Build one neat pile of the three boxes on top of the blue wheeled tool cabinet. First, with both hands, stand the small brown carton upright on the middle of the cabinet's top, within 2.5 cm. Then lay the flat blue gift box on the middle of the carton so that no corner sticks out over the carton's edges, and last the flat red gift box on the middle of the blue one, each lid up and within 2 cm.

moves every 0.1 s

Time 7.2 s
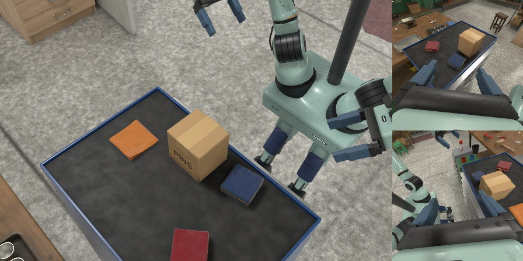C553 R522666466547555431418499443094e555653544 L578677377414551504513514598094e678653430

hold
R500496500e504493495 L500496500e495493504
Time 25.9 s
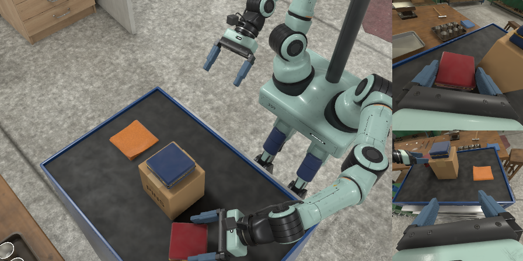C553 R517692443451558434420500560094e597640533 L497716334414551502502500600089e607700375

L493436522500477499500
L493437524500476499500
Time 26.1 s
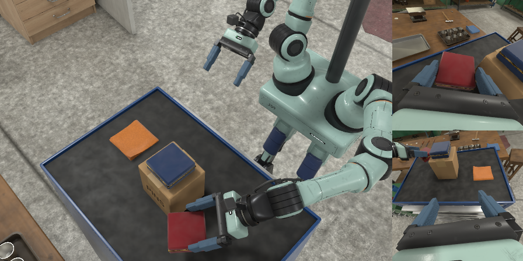C553 R517692443451558434420500560094e597640533 L496706337415552491490500599089e611691377

L492438527501475499500
L491443532501475499500
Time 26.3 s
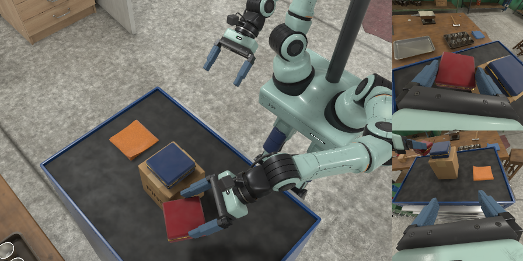C553 R517692443451558434420500560094e597640533 L494696341417552480476500597089e611681381

L489450539500474499500
L486462548500475500500
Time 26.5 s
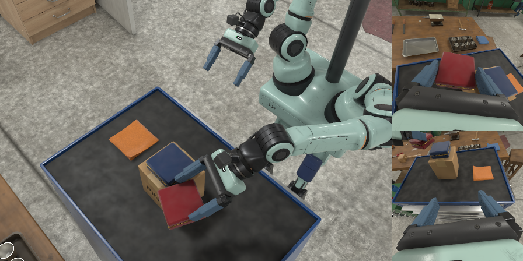C553 R517692443451558434420500560094e597640533 L493687347421553469463500593089e609672387

L484473556499476501500
L482484562499478502500
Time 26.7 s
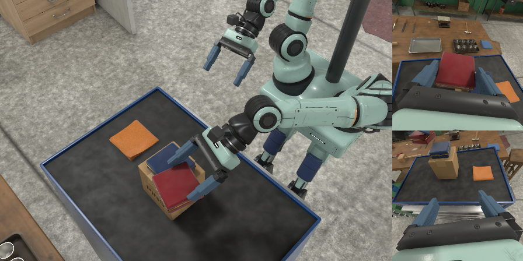C553 R517692444451558434420500560094e597640533 L490682356426553458451501587089e605665395

L482494563499480502500
L485506552499484502500
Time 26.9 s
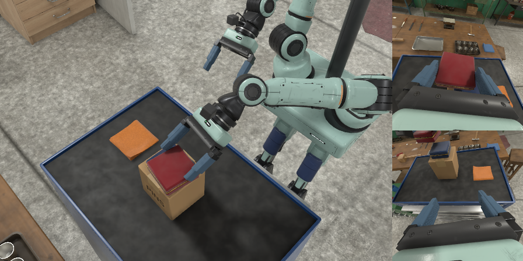C553 R517692444451558434420500560094e597640533 L488681363430552451443501582089e601662401

L490518537500489502500
L495522519500494501500
